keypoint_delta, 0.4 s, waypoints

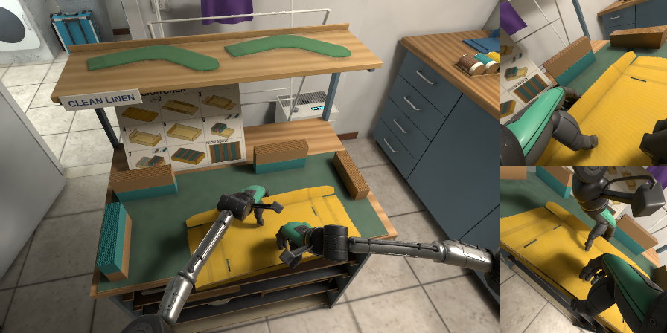R 104 735 349, -11 99 -9, -40 4 92, 43, tips 15 12 124, 21 67 124, 4 71 125, -12 68 121, -28 71 109. L 45 749 494, 25 97 4, -19 8 -98, 69, tips 16 -6 125, 19 -96 124, 4 -84 125, -12 -84 121, -28 -87 109. Base. Camera 1643, 0 74 67, 100 -1 0

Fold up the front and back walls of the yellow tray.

R510498473465508579483474563t499515499i500507501m500503501r500506500l500506500 L510502490503496529495505449t501470496i501519501m500506499r500502500l500503500 B500500500
